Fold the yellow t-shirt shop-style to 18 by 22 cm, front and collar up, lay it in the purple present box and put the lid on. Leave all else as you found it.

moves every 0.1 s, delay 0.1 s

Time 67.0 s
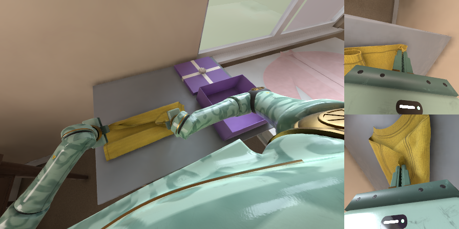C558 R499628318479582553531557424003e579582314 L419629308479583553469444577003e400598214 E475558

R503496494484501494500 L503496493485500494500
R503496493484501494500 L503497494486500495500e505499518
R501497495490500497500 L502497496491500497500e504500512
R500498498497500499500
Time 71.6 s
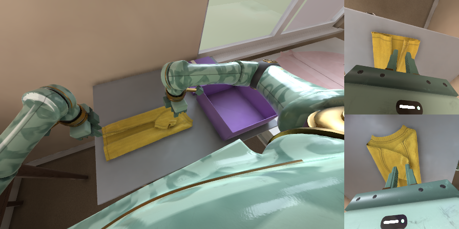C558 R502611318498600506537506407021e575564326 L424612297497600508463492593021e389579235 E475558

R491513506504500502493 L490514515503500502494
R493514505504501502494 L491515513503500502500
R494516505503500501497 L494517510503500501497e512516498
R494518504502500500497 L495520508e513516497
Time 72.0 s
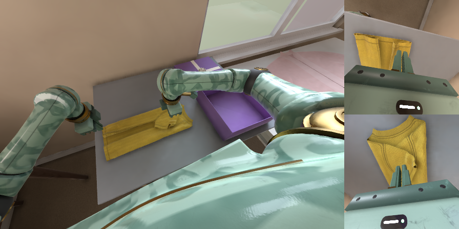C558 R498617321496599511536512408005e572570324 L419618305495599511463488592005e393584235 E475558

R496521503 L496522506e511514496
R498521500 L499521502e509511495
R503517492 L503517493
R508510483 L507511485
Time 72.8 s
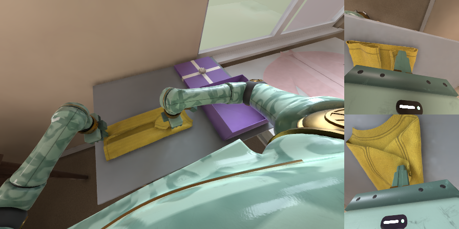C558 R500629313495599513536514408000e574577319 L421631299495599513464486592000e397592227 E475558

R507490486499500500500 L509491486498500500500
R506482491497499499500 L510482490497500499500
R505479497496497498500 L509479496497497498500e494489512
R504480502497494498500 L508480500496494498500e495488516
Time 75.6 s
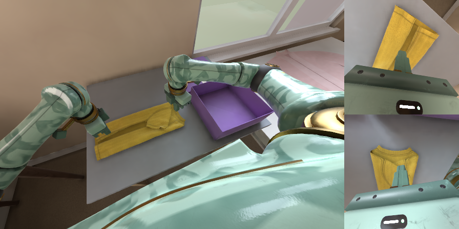C558 R505613324500600500564500423000e578566324 L433612296500600500436500577000e391577241 E475558

R500499501500499500500 L502499499500499500500
R499499503500497500500 L504498498500497500500
R498500506500494500500 L506498497500495500500
R497500508500492500500 L508498496500494500500
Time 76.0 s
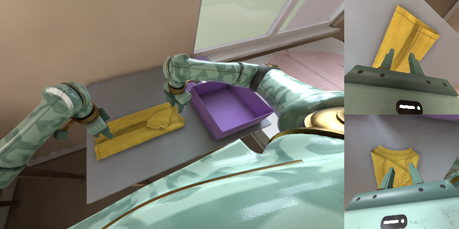C558 R505612325500600500566500425040e577566324 L434612296500600500434500575040e391576241 E475558

R496500510500490500500 L513497495500492500500
R495500513500488500500 L517496495500489500500
R494501514500486500500 L520497496500487500500
R494501515500484501500 L522497496500487500500
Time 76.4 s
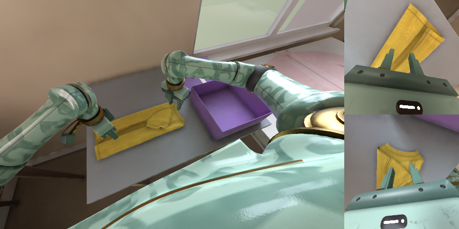C558 R503613330501600499578499437040e575567325 L440611294500600500424500565040e391574243 E475558

R494501514501484501500 L524497497500487500500
R495501513501484500500 L525497498500487500500e511497515
R495502512500484500500 L525498500500486499500
R495502512500484500500 L526499501500486499500
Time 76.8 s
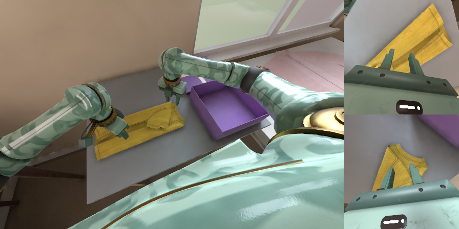C558 R500614337500600500591500458040e572568325 L451610293499600500412499548040e394572249 E475558

R496502511500484500500 L527499503499486500500
R497503510500484500500 L528498504500487500500
R497503509501484501500 L528499505500487500500e519498518
R497502507501484501500 L527499507500486500500e521499517
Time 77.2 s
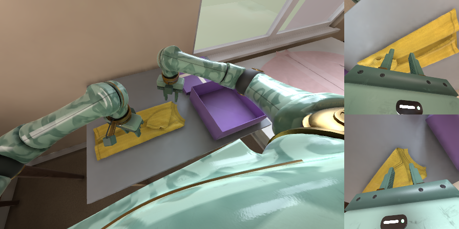C558 R498615341500600499598499481040e568570324 L463610295500600500404500529040e401570257 E475558

R498503506500484500500 L528499509500486499500
R499503505500484500500e495508497 L528500510501487499500
R499504503500486500500 L528501512501486500500
R499504502500488500500 L529503513502486500500
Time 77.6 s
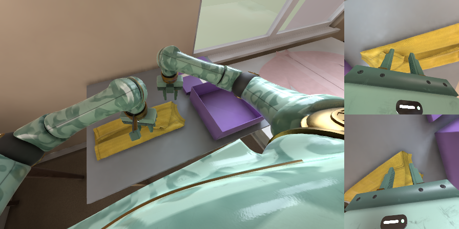C558 R497616344500600500600500505040e566573323 L475610299500600500400500508040e410568265 E475558

R499506503500489500500 L532507515502486500500e531503512
R500507502500490500500 L534511516502485500500e535507510
R500508502501490500500 L536515517503485500500e537509508
R500509502501490501500 L537517517503486500500e539509506
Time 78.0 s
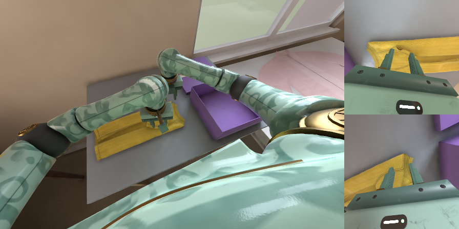C558 R497619345500600500598500522040e565575322 L489614306499600502401499485040e424569271 E475558

R500509501500490500500 L536517516503487500500e540508504
R500508501500491500500 L533517515503488500500
R500507500500493500500 L528515513502490500500
R500506500500494500500 L522511511502492500500
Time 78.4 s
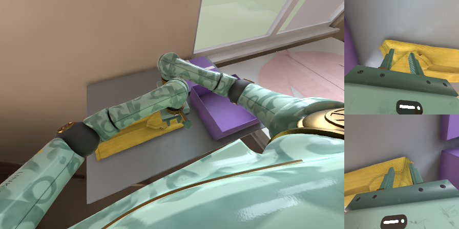C558 R497623346500600500593500536040e564578320 L503622313497600505406499467040e441572273 E475558

R500504500500496500500 L516507508502494499500
R500502499500498500500 L510505505501497499500
L505503502
hold
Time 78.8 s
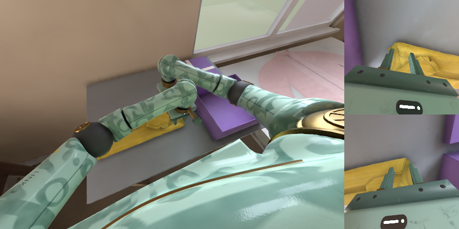C558 R497625346500600500592500540040e564579320 L510625316497600506409500460040e450572273 E475558

L500499499501500500500
hold
hold
L500500500
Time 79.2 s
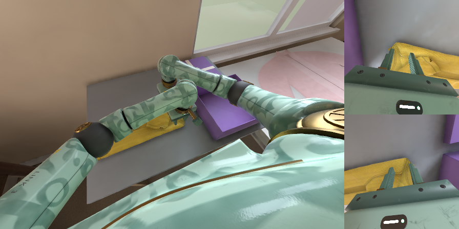C558 R497625346500600500592500540040e564579320 L510625316497600507409500460040e450572273 E475558

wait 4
R500504499500499501500 L500505500499500501500
R500509499500499502500 L501510500498499501500
R499512499499500503500 L501511499498499501500
R499511500 L501510499498500502500
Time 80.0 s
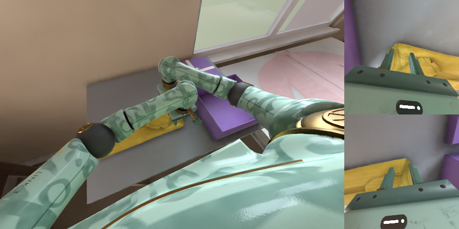C558 R497627346499600500591501541040e565581319 L510627316496600505409499459040e452573273 E475558

R500507499500499501500 L500507499
hold
R500499500
L500499500
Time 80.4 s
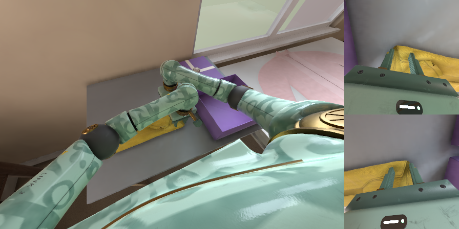C558 R497630346497600499591503542040e565583317 L510630316495600503409496459040e454573272 E475558

R500500500 L500500500
R500503499 L500503500
R500506499 L500505499
R500505500 L500505499
R500504500 L500503500
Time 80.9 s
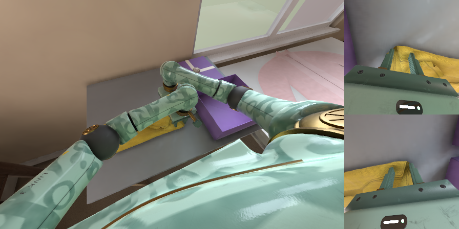C558 R497632346497600499591503542040e565583317 L510632316495600503409496459040e454574272 E475558

R500503499 L500503500
R500503499 L500503500
hold
hold
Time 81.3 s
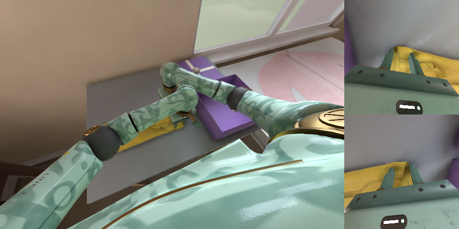C558 R497633346497600499591504542040e565584317 L510633316495600503409496459040e455574272 E475558

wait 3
R501503500500500500492 L500502500500500500492
hold
L500503500500500499492
R501502500500501499492
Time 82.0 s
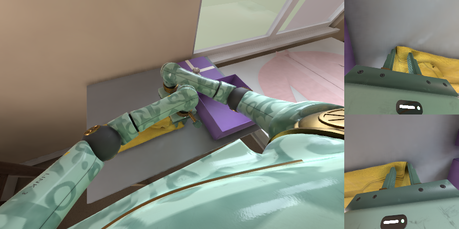C558 R496633346496600499591504542032e565584317 L510633316494600503409496459032e455574272 E475558

L500502500500500500492
R501503500500500499492
L500503500500500499492
R501503500500500499492
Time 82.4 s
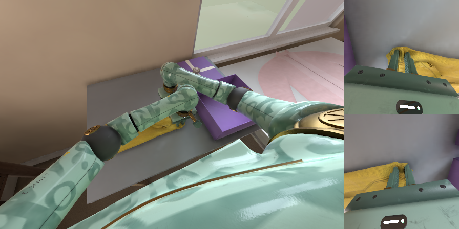C558 R496633346496600499591504541017e565584317 L510633316494600503409496459017e455574272 E475558

L500503500500500500496
R501503501500500500496
L500502500500500500497
R502503500500500499497
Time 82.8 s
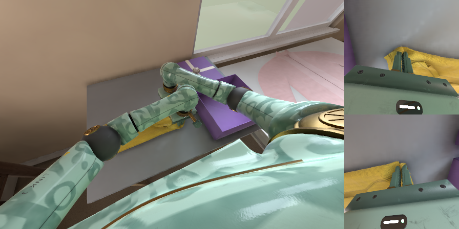C558 R496632346496600499591504541006e565584317 L510633317494600503409496459004e455574272 E475558

L499503500
hold
hold
R501503501
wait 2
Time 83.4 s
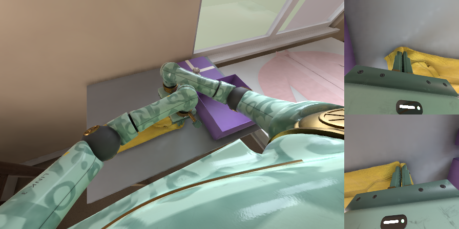C558 R496632346496600499591504541005e564584317 L510632316495600503409496459003e455574272 E475558

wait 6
R500500500 L499500500
R499497500 L498497499500500499500
R497492499501500499500 L496493498501500499500
R495487497501500498500 L494488497502500499500
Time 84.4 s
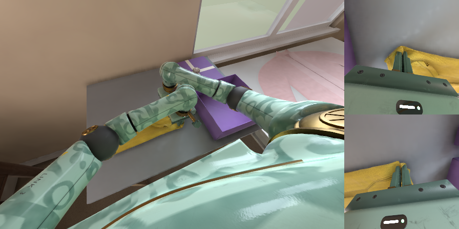C558 R496631346497600499591503541005e564583317 L509631316495600504409497459002e454574272 E475558

R493483496501501497500 L492483497502500499500
R491480496501501498500 L490480496501500498500
R489480495501500498500 L489480495
R488480494 L488481494500500499500
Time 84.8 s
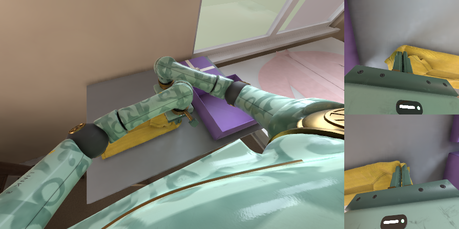C558 R493624344500600501591499540005e562580320 L506624315498600506409501459002e447573273 E475558

R487481494500500499500 L488481494500500499500
R487481494500500499500 L487481494500500499500
R486482494500500498500 L486482494500500499500
R486482494 L486483493500500499500
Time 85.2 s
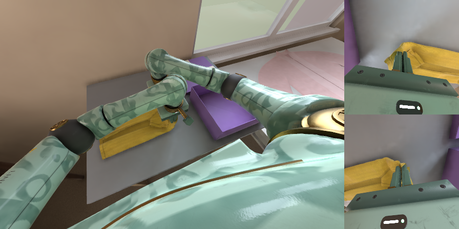C558 R487616342502600501591497541005e557574323 L500616312499600507409502459002e438570274 E475558

R485482494501500499500 L486483493501500498500
R485483493501500499500 L486483493
R485483493 L485484493500500499500
R485484493500500498500 L485484493500500499500
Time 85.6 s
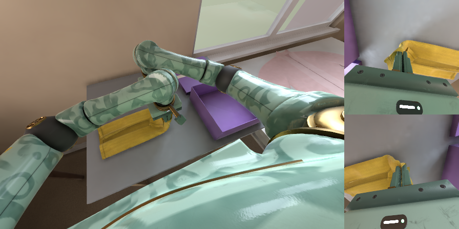C558 R481608339504600503591495541005e550568326 L494608309502600509409505459002e430566274 E475558

R484484493501500498500 L485484493500500498500e481495497
R484485492 L484486492500500498500e482496496
R486487493500500499500 L486488493e484494496
R488489495 L489489495500500499500
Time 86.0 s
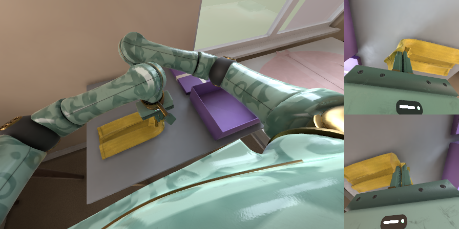C558 R474602336507600503591493541005e543562328 L487602306504599509409508459002e421563273 E475558

R491492496501500499500 L492492496
R495495497 L495496497
L498498499
hold
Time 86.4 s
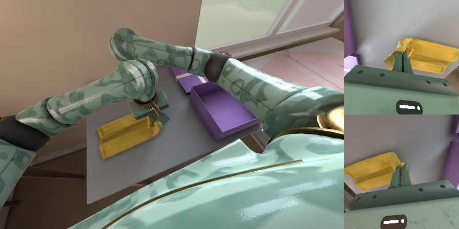C558 R471599334508600504591491541005e538558328 L484599305505599509409508459002e417561272 E475558

L500499500501500500500
hold
L500500499
hold
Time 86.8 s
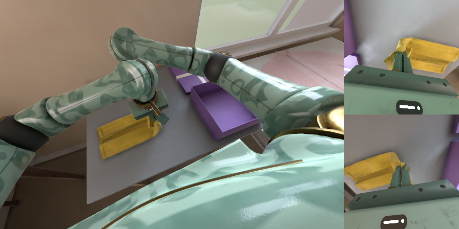C558 R471599334508600504591491541005e538558328 L484599305505599510409509459002e416561272 E475558

hold
B500501500
B500508500
B500521500
B500535500
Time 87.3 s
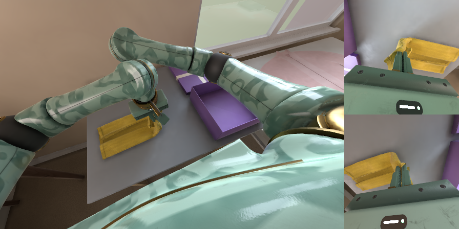C558 R471599334508600504591491541005e537558327 L484599305505599510409508459002e416561271 E475558

B500544500
B500549500
B500548500
B500541500
